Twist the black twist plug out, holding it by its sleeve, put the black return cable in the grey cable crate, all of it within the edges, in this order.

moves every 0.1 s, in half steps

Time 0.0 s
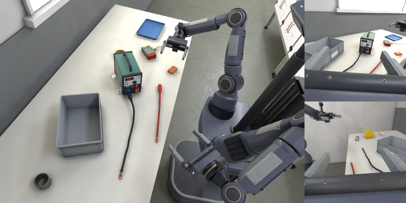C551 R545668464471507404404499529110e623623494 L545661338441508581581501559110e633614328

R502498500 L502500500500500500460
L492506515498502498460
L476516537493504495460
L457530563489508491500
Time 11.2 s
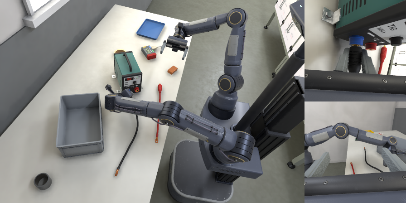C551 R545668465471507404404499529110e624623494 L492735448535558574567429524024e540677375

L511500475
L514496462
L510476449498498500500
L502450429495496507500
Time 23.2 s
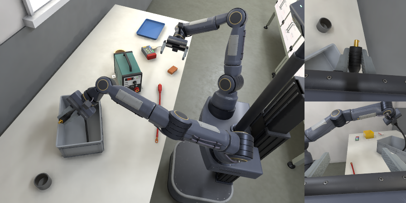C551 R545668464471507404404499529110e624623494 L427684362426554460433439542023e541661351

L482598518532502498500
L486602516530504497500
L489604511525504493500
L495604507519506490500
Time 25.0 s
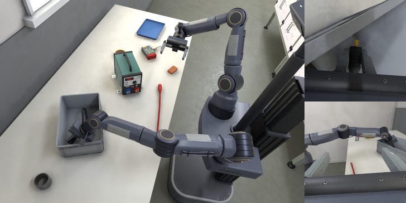C551 R545668464471507404404499529110e624623494 L424738366436575488425441532023e535687345

hold
hold
hold
hold
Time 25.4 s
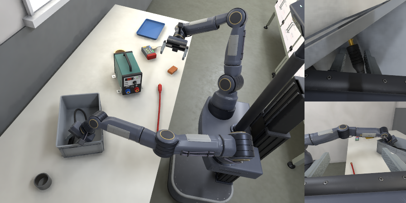C551 R545668464471507404404499529110e624623494 L424738366436576488426441532037e535687345

hold
L506484501
L508458501
L512430501
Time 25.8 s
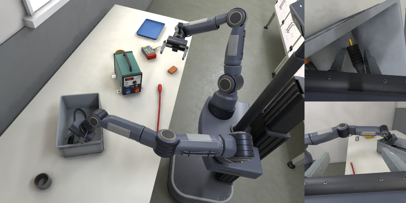C551 R545668464471507404404499529110e624623494 L424732366435575488426441532037e535684344

L514412502
L516398502498500500500
L520394502498502500500
L526398499494506499500
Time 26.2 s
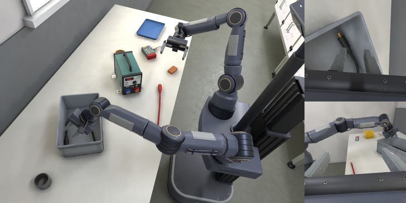C551 R545668464471507404404499529110e624623494 L428712367435575488426442534036e537674342

L532400496488514497500
L538420498481522496500
L540442493477526497500
L539462491475528497500
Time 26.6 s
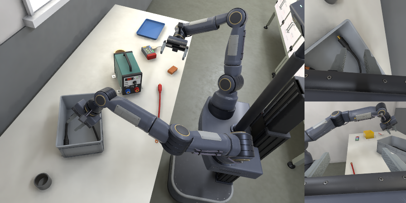C551 R545668464471507404404499529110e624623494 L435697366435575488432449552036e541663337

L537472492475528497500
L538474494475528495500
L538472494475528495500
L538472496475528495500
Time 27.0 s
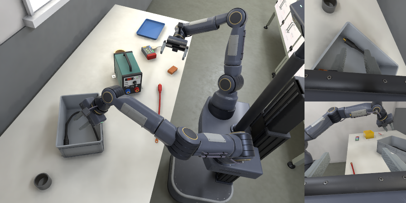C551 R545668464471507404404499529110e624623494 L441693365435575487441461571036e545657331

L538472494475528495500
L538472496477528495500
L538472494477528497500
L538474494475528497500
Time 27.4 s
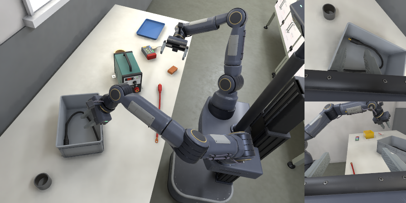C551 R545668464471507404404499529110e624623494 L450687364434574488459478588036e550651325

L538472494475528497500
L536474494477526495500
L534476494479524496500
L528480497481520496500
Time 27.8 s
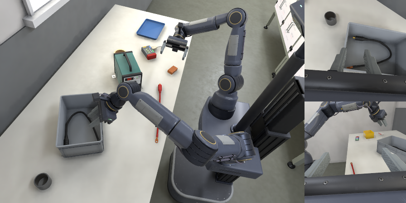C551 R545668464471507404404499529110e624623494 L456682363434574488475494597036e555646321

L522484496486516498500
L516490498492510497500
L508494497496504498500
L504496500
